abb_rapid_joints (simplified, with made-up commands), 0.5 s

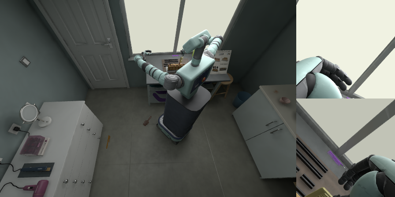R joints 27 93 -48 118 61 -74 114, 408 -461 987, 1 0 -100, 77 -64 1, 20, tips 12 23 105, 18 56 106, 4 56 105. L joints 86 16 -110 30 -125 -65 -8, 598 -80 1115, -46 -88 -13, -89 46 4, 26, tips 12 -20 105, 17 -58 105, 3 -59 105. Torso joints 346. Base. Camera -330 769 1996, 44 -36 -82, -67 -74 -4
T_ROB_R: MoveAbsJ [27.4,93.0,-47.8,118.4,61.5,-74.2,114.2], v10, fine, tool0;
T_ROB_R: g_MoveTo 19.7;
T_ROB_R: Set_thumb [12.4,23.4,104.6];
T_ROB_R: Set_index [17.9,55.6,105.5];
T_ROB_R: Set_middle [3.6,55.8,105.4];
T_ROB_L: MoveAbsJ [85.6,16.2,-109.7,29.7,-124.9,-64.9,-8.2], v10, fine, tool0;
T_ROB_L: g_MoveTo 26.1;
T_ROB_L: Set_thumb [12.4,-19.7,105.0];
T_ROB_L: Set_index [17.4,-58.1,105.2];
T_ROB_L: Set_middle [3.1,-58.6,105.4];
Set_torso [346.2];
Set_base [0.0,0.0,0.0];

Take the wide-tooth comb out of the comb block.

T_ROB_R: MoveAbsJ [25.8,90.6,-48.7,116.8,58.0,-73.3,114.8], v50, fine, tool0;
T_ROB_R: g_MoveTo 19.3;
T_ROB_R: Set_thumb [12.5,23.6,104.6];
T_ROB_R: Set_index [17.9,55.9,105.5];
T_ROB_L: MoveAbsJ [85.6,16.3,-109.7,29.8,-124.9,-64.9,-8.3], v10, fine, tool0;
T_ROB_L: g_MoveTo 26.2;
T_ROB_L: Set_thumb [12.2,-19.7,105.0];
T_ROB_L: Set_index [17.4,-59.0,105.0];
T_ROB_L: Set_middle [3.0,-58.6,105.4];
Set_base [0.0,-0.2,0.0];
